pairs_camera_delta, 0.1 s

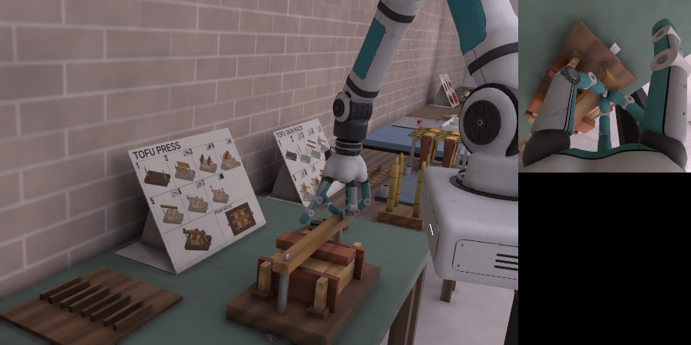R 188 99 1267, -7 96 27, 78 22 -59, 12, tips 0 -14 133, 95 -31 143, 9 12 133, -8 11 133, -102 -33 139. Base. Camera 563, 7 -96 -26

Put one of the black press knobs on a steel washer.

position x=+0 y=-1 z=+0 grip=+14 thumb thumb_x=+0 thumb_y=-9 thumb_z=+0 index index_x=+13 index_y=-4 index_z=-9 middle middle_x=+5 middle_y=+7 middle_z=+0 ring ring_x=-5 ring_y=+7 ring_z=+0 little little_x=-7 little_y=-3 little_z=-6 | base forward=+0 left=+0 turn_left=+0.0
